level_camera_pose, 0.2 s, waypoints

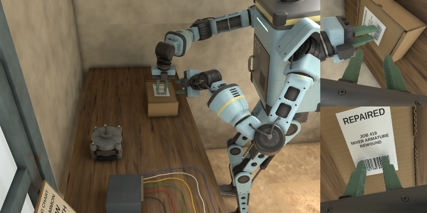R 30 711 1144, -4 100 0, 99 4 11, 28. L 104 630 1038, -49 58 65, 7 77 -63, 35. Base. Camera 812, 2 58 81, 100 -3 0
R507678536496600500599504511028 L526658510451558565507577437035 B500500500

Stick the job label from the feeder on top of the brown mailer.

R512663546495600499599505511060 L526657510450558565507577437035
